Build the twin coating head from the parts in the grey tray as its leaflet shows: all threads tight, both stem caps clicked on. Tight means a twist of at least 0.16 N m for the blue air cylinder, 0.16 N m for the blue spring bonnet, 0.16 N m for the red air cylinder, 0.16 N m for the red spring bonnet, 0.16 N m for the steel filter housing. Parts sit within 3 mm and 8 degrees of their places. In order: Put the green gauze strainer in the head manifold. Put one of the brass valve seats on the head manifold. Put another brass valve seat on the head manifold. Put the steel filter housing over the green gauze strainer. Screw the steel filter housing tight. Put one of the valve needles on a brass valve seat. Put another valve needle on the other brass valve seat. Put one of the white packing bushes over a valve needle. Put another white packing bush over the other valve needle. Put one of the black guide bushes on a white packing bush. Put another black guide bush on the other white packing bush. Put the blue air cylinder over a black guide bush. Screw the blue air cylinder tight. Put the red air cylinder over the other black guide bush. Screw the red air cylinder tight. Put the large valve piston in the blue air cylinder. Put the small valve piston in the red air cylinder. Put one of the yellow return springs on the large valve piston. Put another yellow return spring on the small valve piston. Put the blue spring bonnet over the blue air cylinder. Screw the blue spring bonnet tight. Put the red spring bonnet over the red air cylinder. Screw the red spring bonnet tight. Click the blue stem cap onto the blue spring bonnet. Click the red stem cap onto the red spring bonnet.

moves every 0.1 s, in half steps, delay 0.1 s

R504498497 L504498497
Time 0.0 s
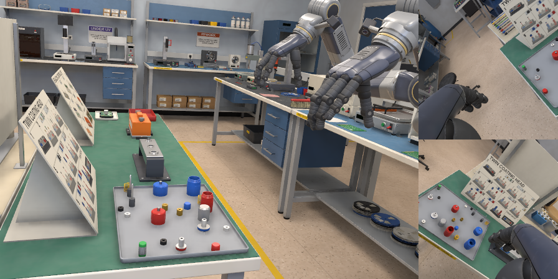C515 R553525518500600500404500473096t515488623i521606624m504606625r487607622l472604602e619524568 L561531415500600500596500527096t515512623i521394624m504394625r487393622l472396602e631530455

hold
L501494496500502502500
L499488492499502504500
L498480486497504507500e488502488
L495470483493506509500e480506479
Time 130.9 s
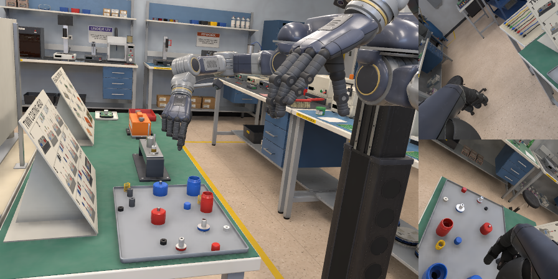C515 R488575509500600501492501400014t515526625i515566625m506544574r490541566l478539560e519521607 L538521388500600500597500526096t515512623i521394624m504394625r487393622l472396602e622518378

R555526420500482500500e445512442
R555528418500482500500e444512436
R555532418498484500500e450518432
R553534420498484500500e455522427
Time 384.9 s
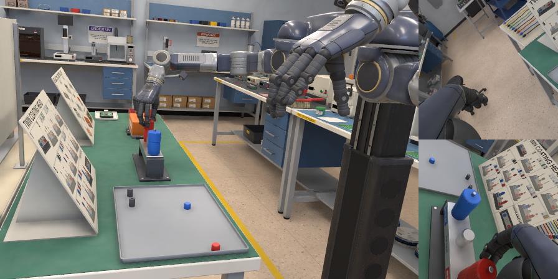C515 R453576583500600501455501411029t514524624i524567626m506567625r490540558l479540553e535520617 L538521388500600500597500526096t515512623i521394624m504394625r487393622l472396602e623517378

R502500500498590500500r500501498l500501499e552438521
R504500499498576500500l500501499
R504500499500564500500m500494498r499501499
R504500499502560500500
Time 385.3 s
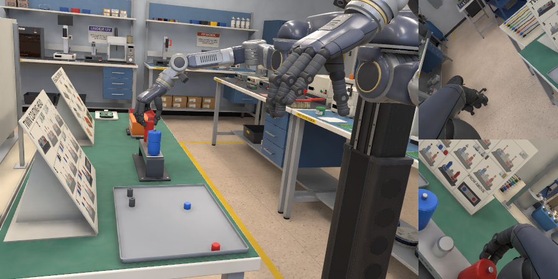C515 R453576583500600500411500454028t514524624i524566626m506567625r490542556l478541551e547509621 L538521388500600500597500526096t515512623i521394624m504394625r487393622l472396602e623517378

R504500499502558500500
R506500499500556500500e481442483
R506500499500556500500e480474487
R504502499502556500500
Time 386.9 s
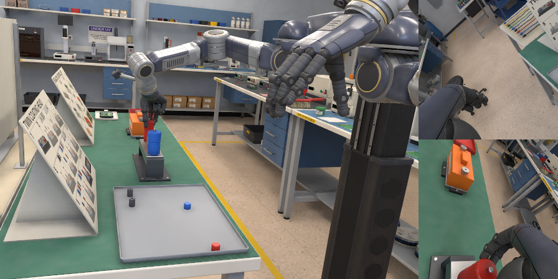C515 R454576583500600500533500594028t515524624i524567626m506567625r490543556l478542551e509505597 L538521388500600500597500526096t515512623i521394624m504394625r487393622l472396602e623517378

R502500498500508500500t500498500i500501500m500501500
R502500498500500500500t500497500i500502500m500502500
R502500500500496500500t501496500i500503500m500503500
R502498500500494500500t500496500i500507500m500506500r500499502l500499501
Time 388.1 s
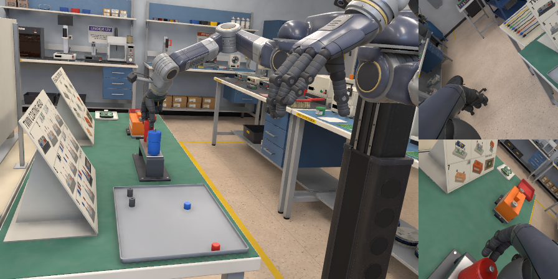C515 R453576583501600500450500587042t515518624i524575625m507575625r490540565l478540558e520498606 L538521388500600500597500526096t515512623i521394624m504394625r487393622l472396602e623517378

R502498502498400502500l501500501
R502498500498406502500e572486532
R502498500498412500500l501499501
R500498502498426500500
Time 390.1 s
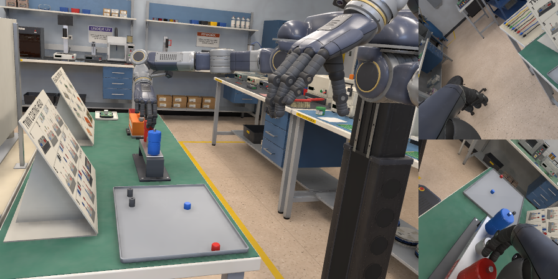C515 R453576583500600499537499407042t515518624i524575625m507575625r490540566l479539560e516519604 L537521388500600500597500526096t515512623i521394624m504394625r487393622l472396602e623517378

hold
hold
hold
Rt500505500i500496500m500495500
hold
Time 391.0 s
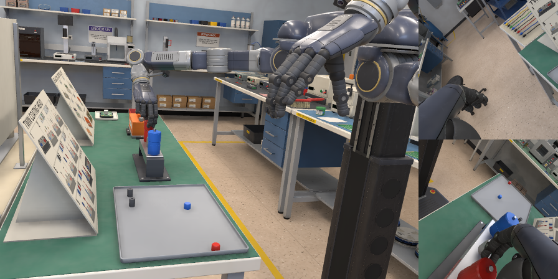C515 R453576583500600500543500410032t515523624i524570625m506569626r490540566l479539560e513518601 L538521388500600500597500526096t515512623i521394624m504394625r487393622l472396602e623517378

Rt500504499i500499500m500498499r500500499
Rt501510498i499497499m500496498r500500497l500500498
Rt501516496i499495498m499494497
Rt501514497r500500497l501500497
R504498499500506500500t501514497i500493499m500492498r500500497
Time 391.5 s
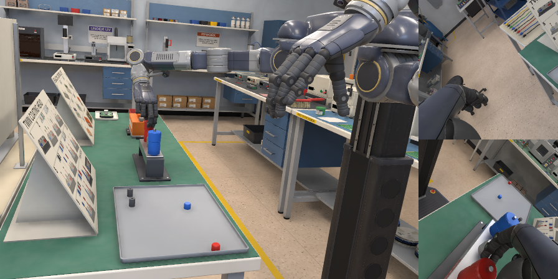C515 R453576583500600500543500410029t515524624i523569625m506568625r490540564l479539558e513518602 L538521388500600500597500526096t515512623i521394624m504394625r487393622l472396602e623517378

R504498499500528500500r500500497l501501497
R502498500500554500500t502514497r500500497e546504541
R502500502500580502500r500500497l500500498
R504500501500598502500l500500498e596508565
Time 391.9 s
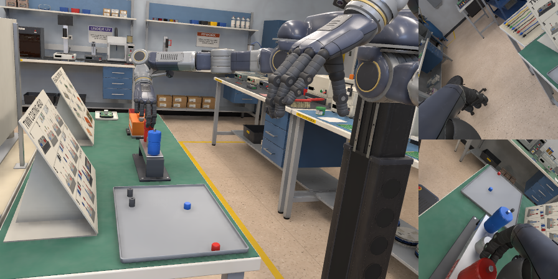C515 R453576583500600500523500403029t514524624i524568625m507567625r490540561l479540555e519519606 L537521388500600500597500526096t515512623i521394624m504394625r487393622l472396602e623517378

R504498501500606500500r500501497l500500498
R502500500500604500500e591492543
R502500500500600502500e579470533
R504498499500592502500t504514497r500501499l500501499e555440523
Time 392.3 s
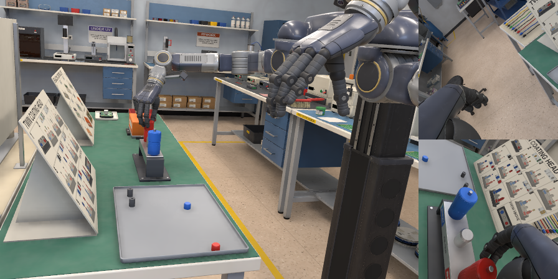C515 R453577583501600501450501413029t514524624i524568625m507567626r490541558l479540552e539519618 L538521388500600500597500526096t515512623i521394624m504394625r487393622l472396602e623517378

R504500499498578502500e530424509
R502500500500564500500
R504500499502558500500i498494498r499501499l500501499
R504500499502558500500e481420481
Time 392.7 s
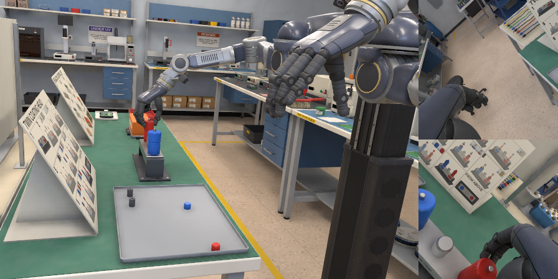C515 R453576583500600500410500457029t515524624i524568625m507567626r490542557l478541551e547505621 L538521388500600500597500526096t515512623i521394624m504394625r487393622l472396602e623517378

R504500497500554500500e479450483
R504500497500552500500e485488493
R504500499500554500500e485506496
R504500499502560500500
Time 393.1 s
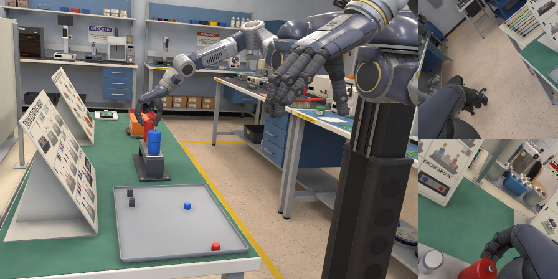C515 R453576583500600500400500496029t515525624i523569625m507568626r490542556l478542551e544494618 L537521388500600500597500526096t515512623i521394624m504394625r487393622l472396602e623517378

R502500498502572500500
R502500498502584500500
R502500498502594500500e423512466
R500500500502602500500
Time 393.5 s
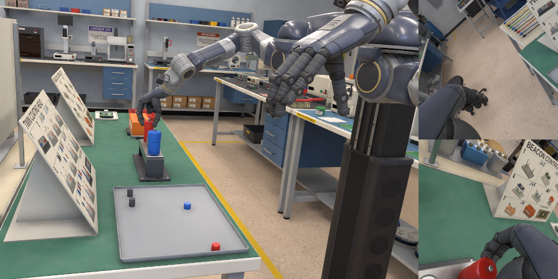C515 R454577583500600499412500547029t516525624i523569625m507568626r490542556l478542551e536497616 L538521388500600500597500526096t515512623i521394624m504394625r487393622l472396602e623517378

R500500500502606500500e410518446
R500500500502606500500
R500498500502606498500e423530440
R500498500502604498500
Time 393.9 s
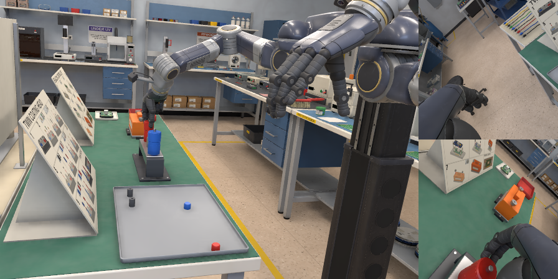C515 R454577583499600499470500595029t516525624i523569625m507567626r490542556l478542551e519500606 L538521388500600500597500526096t515512623i521394624m504394625r487393622l472396602e623517378

R500500500502588498500e449528450
R502500500502564498500t501511498i500495499m499494498r500501500
R502498500502538500500t500504499i500498499m500498499
R500498500500516500500t500499500i500501500m500501500r500499500
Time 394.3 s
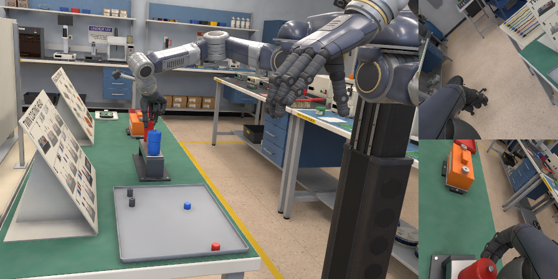C515 R454577583500600500533500594029t515524624i523569625m506567626r490543556l478542551e508506597 L538521388500600500597500526096t515512623i521394624m504394625r487393622l472396602e623517378

Rt500498500i500502500m500502500r500499500
R502498502500498500500t501497500i500503500m500503500
R502500502500496500500t501496500i500504500m500504500
R502500502500492500500i500504500m500506500r500498502l500499501
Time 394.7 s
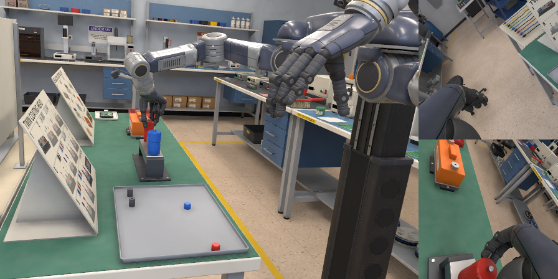C515 R454577583500600500539500592034t515522624i524571625m506570626r490542556l478542551e508507596 L538521388500600500597500526096t515512623i521394624m504394625r487393622l472396602e623517378

R502498500500476500500i500502500m500504500r500499506l501498505
R502498500500456500500r500499506l500499504
R502498502500430500500l500500504e529474529
R502498502500408500500r500500502l500499504
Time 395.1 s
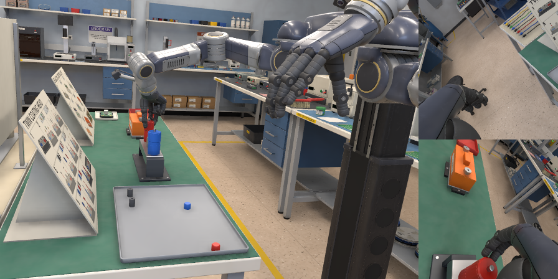C515 R453577583500600500521500598041t516519624i524574625m506575626r490540561l478540555e510506598 L537521388500600500597500526096t515512623i521394624m504394625r487393622l472396602e623517378

R502498502500398500500r500500502l501499504e561464550
R502500502500396500500t499500500r500500502
R502500502498396500500i500501500r500500502e580476551
R502500500498396500500r500500502
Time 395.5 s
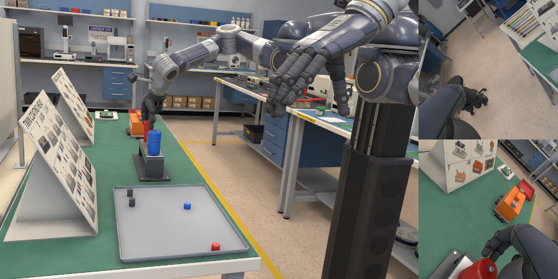C515 R453577583500600501450500587041t515519624i524574625m506576626r490540564l479539559e522499608 L538521388500600500597500526096t515512623i521394624m504394625r487393622l472396602e623517378

R502498500498398500500e582488541
R502498500498402500500e568482527
R502498502498416502500e547474512
R500498502498434502500
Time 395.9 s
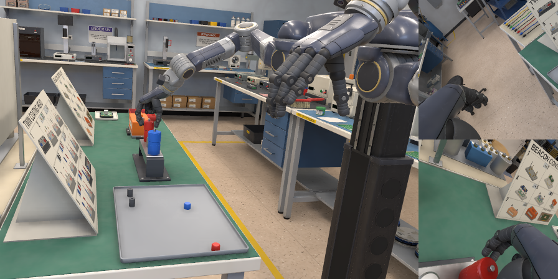C515 R454577583501600501404501528042t515519624i524575625m506576626r490540566l479539559e539495617 L538521388500600500597500526096t515512623i521394624m504394625r487393622l472396602e623517378

R498498502498444502500
R498498502498446500500
R500498502500442500500e526576522
R503498504500440502500
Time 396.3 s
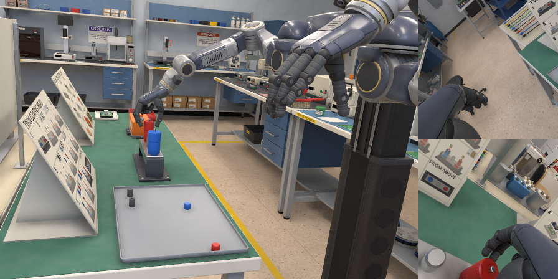C515 R453577583501600500402501482042t515519624i524575625m506576626r490540566l479539559e544496619 L538521388500600500597500526096t515512623i521394624m504394625r487393622l472396602e623517378

R502498502498440502500
R502498500500432500500
R502500500500420500500
R500500500500410500500e441544478
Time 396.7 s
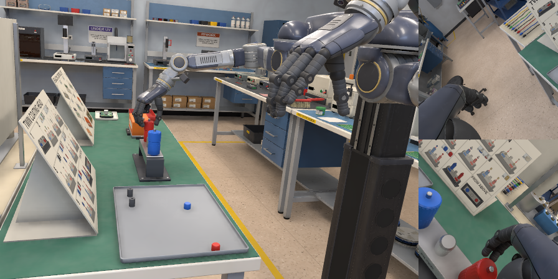C515 R454577583500600500420500440042t515519624i524575625m506576626r490540566l479539559e546514621 L538521388500600500597500526096t515512623i521394624m504394625r487393622l472396602e623517378

R500500500500402500500
R502500500502396500500e405506455
R502500500502394500500
R502496500500398500500e397486432
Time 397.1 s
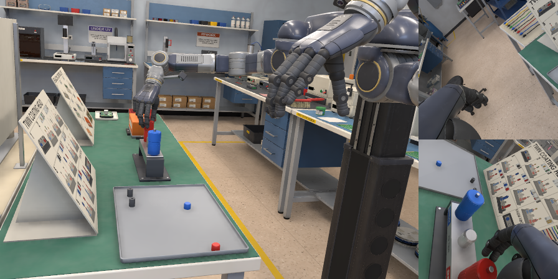C515 R453577583500600500479500402042t515519624i524575625m506576626r490540566l479539559e531521615 L538521388500600500597500526096t515512623i521394624m504394625r487393622l472396602e623517378

R502496500500418500500
R502498502502442500500
R505498503504470499500
hold
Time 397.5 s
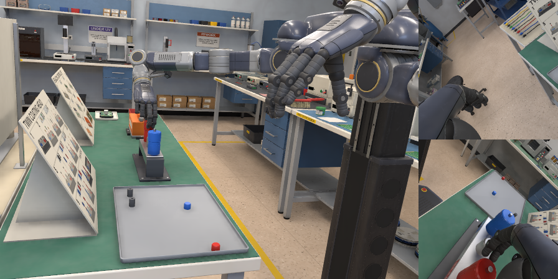C515 R453577583500600499540499408042t515519624i524575625m506576626r490540566l479539559e514519602 L537521388500600500597500526096t515512623i521394624m504394625r487393622l472396602e623517378

hold
R502500500500500500500
hold
hold
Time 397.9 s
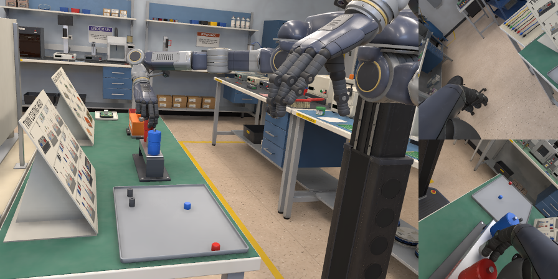C515 R454577583500600500543500410042t515519624i524575625m506576626r490540566l479539559e513519601 L538521388500600500597500526096t515512623i521394624m504394625r487393622l472396602e623517378

Rt500505500i500496500m500494499
hold
R502498502i500496500m500495500
Rt500499500i500496500m500496500
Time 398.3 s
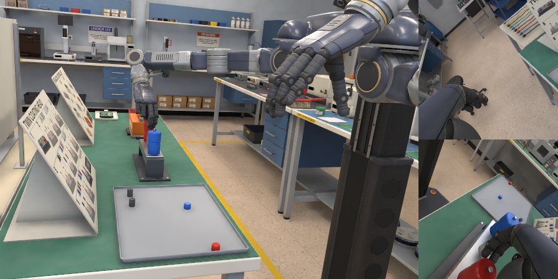C515 R453577583500600500543500410035t515522624i524572625m506571625r490540566l479539559e513519601 L538521388500600500597500526096t515512623i521394624m504394625r487393622l472396602e623517378

Rm500496500
Ri500496500m500499500
Ri500496500m500501500
Rt501501500i500501500m500499500
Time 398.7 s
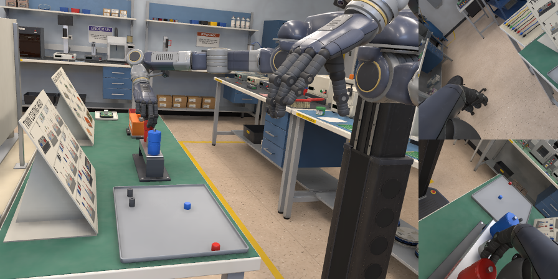C515 R453577583500600500543500410033t515521624i524568625m506568625r490540566l479539559e513519601 L538521388500600500597500526096t515512623i521394624m504394625r487393622l472396602e623517378

Rt501512498i499496499m500494498r500500499l500500499
Rt502521495i499492498m500489497r500500497l500500497
R502500500500504500500t502523493i499489497m499488495l501500497
R502498500500524500500t502523493i499488497m499487495r500500497
R504498501500548502500t503523493r500500497l501501498e544504541
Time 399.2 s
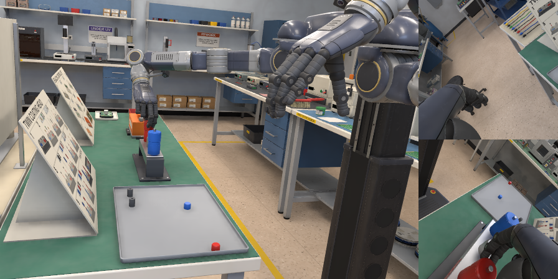C515 R453577583500600500542500409028t515524624i524568625m506567625r490540563l479539557e513519601 L538521388500600500597500526096t515512623i521394624m504394625r487393622l472396602e623517378

R504500501500574502500t503525493i498487497m500487496l501501498
R504500501500594500500t503526492i498487496m500486495r500500497l500500498e590510562
R502500502500602500500l500500498
R502500502500604500500r500501497l500500498e593492547
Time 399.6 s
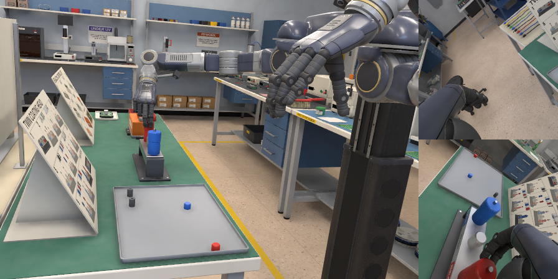C515 R453577583500600500492500400028t514524624i524567625m506567625r490540560l479540554e527520613 L538521388500600500597500526096t515512623i521394624m504394625r487393622l472396602e623517378

R504500499500604502500
R504500499500598502500t505527492r500501498l500501498e568450527
R504500499498582502500e539428514
R504500499500570500500
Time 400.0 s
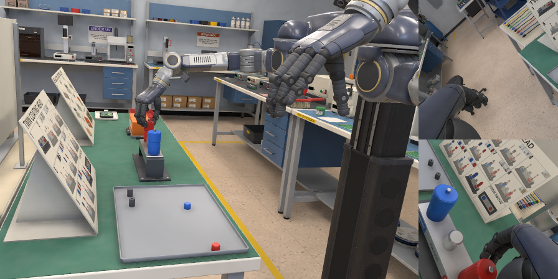C515 R453577583500600501426501433028t513524624i524566625m507567625r490541557l479540552e545515621 L538521388500600500597500526096t515512623i521394624m504394625r487393622l472396602e623517378

R504500499500564500500r499501499l500501499
R504500499500560500500
R504500499500556500500
R504500497502552500500e475460482
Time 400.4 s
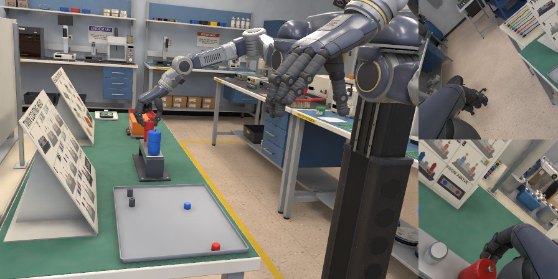C515 R453577583500600500403500476028t514524624i524567625m507567625r490542556l478542551e545497620 L538521388500600500597500526096t515512623i521394624m504394625r487393622l472396602e623517378

R504500497502552500500
R504502497500562500500
R504500499500574500500
R504500497502578500500t506526491r500501500e446508479
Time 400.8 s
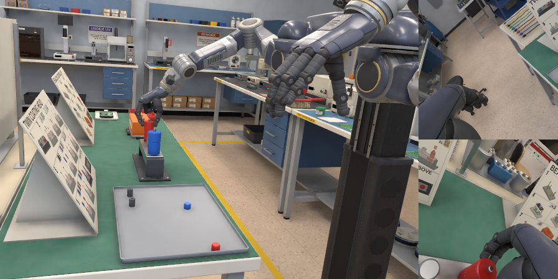C515 R453577583500600500402500518028t514525624i524567625m507567625r490542556l478542551e541492617 L538521388500600500597500526096t515512623i521394624m504394625r487393622l472396602e623517378

R502500498502568500500
R502500498502560500500
R502500498502564500500e442512469
R502500498502570500500
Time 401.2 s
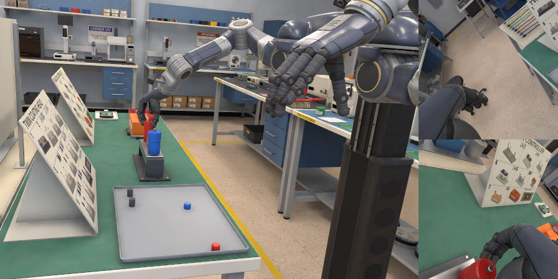C515 R454577583500600500423500564028t515525624i524567625m507567625r490543556l478542551e531494613 L538521388500600500597500526096t515512623i521394624m504394625r487393622l472396602e623517378

R502500498500570500500e441514461
R502500500500568500500
R502500500502564498500t509526492m499484494
R504500499502562498500e455520465
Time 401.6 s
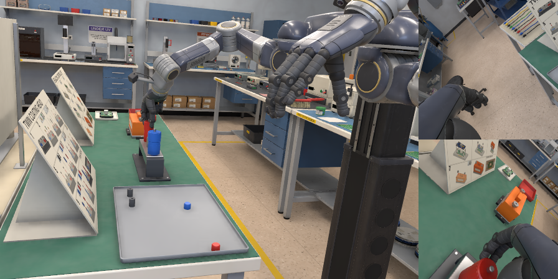C515 R453577583499600500464500593027t511525623i525566625m507568625r490543556l478542551e519497606 L537521388500600500597500526096t515512623i521394624m504394625r487393622l472396602e623517378

R504500501500560500500t512526492
R504500501500556500500
R506500499500552498500t514526492m498483493e471516471
R506500499500548498500
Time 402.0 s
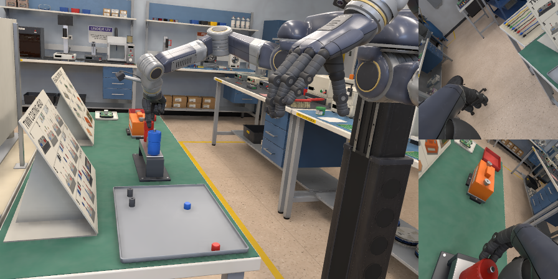C515 R453577583499600500507500600026t508526623i525565624m507568626r490543556l478542551e512502599 L537521388500600500597500526096t515512623i521394624m504394625r487393622l472396602e623517378

R500498500500542500500t516526492i496487497m499485494
R498500500500532500500
R496500501500518502500t518526492i496485496m499487495
hold
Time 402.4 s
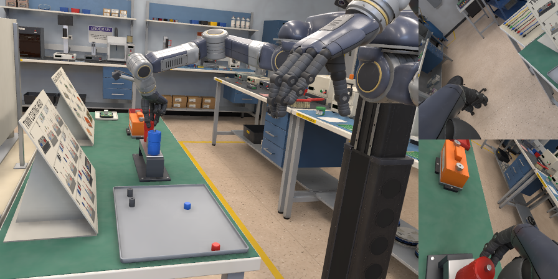C515 R455577583501600500536499593024t510527623i524568625m506564624r490543556l478542551e508505595 L538521388500600500597500526096t515512623i521394624m504394625r487393622l472396602e623517378

hold
R500500502500500500500t518525492i497483495m500491496
hold
hold
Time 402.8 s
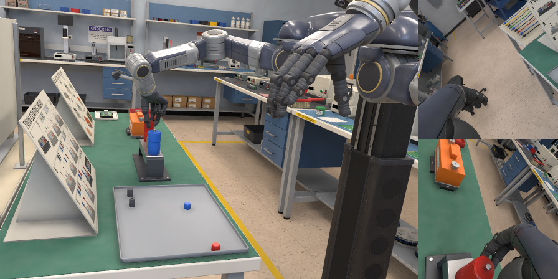C515 R455577582501600501538499593023t511527624i524568626m505562624r490543556l478542551e507505595 L538521388500600500597500526096t515512623i521394624m504394625r487393622l472396602e623517378

hold
Rt513518494i498486496m500495498
Rt504506499i499495499m500498499
Rt500499500i500501500m500501500
Rt500498500i500502500m500502500
Rt501497500i500503500m500503500
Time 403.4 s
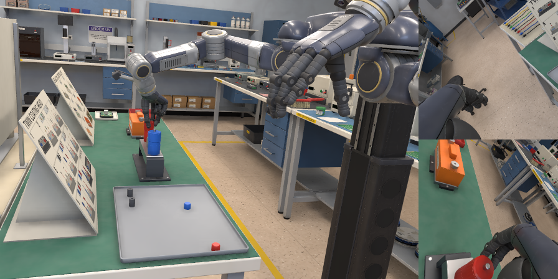C515 R455577582501600501538499593026t510526624i524570626m505563624r490543556l478542551e507505595 L538521388500600500597500526096t515512623i521394624m504394625r487393622l472396602e623517378

Rt502496500i500504500m500504500
R498500502t503493501i500506500m501511501r500499502l500498504
Rt503494501i500503500m501512501r500498506l500499503
Rt502497501m501508501r500499504l501498505
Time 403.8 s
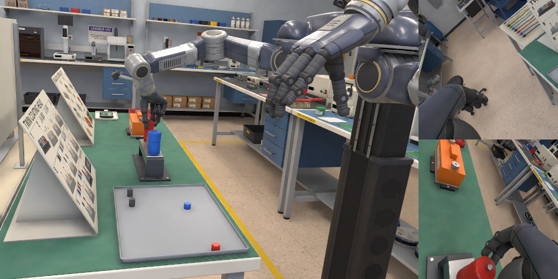C515 R454577583501600501538499592039t513520624i524576626m505571625r490542558l478540553e507505595 L538521388500600500597500526096t515512623i521394624m504394625r487393622l472396602e623517378

Rm501502500
Rm500499500r500500502l500500502
Ri500499499l500500502
Rt501500499m500499500r500500502
Rr500500502l501500502
Rt501500500r500500502
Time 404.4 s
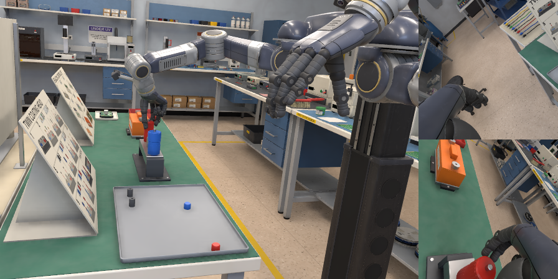C515 R454577583501600501538499593042t515519624i524575625m506575625r490541563l478539557e507505595 L538521388500600500597500526096t515512623i521394624m504394625r487393622l472396602e623517378

Rr500500502l500500502
Rl500500501
Rr500499501
R505498503r500499501
R505498503498502502500
R502500502
